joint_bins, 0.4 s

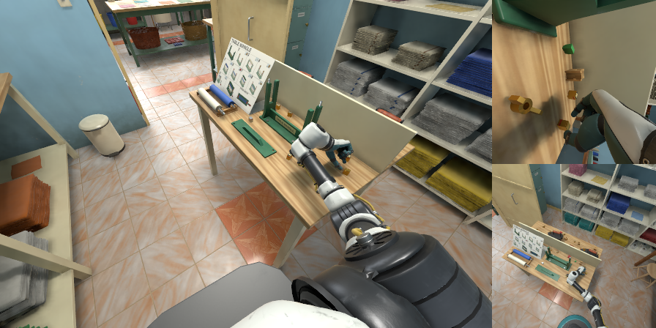R joints 16 38 74 -18 -100 37, 327 -636 43, -64 -26 -72, 38 -93 0, 17, tips 15 24 124, 16 69 125, 7 44 74, -10 40 66, -22 39 60. Torso joints 354. Base. Head -29 47. Camera 76 -44 613, 57 -32 -75, -48 -88 1

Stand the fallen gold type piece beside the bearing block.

128 128 128 128 128 127 46 128 128 128 128 128 128 128 128 128 128 128 128 128 128 128 128 128 128 128 128 128
